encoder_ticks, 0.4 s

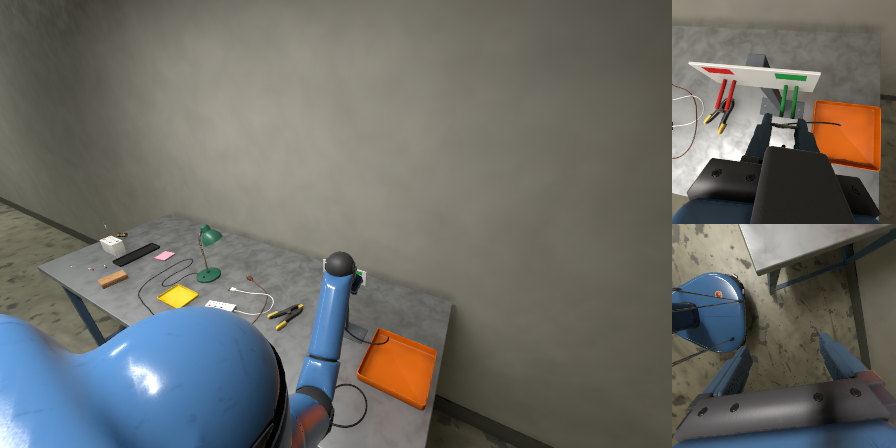R joints -29 8 105 6 -102 108, 446 16 982, 11 18 -98, 97 22 15, 94. L joints 35 29 102 -1 -94 -18, 574 564 1169, 48 35 -80, 35 -92 -19, 34. Torso joints 805. Camera 90 69 1760, 58 67 -46, 75 -66 0
1714,2134,3239,2115,890,3275,94,2446,2376,3209,2041,975,1842,34,805

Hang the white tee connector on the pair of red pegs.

1713,2135,3239,2115,890,3275,94,2522,2379,3212,2093,963,1797,1,805
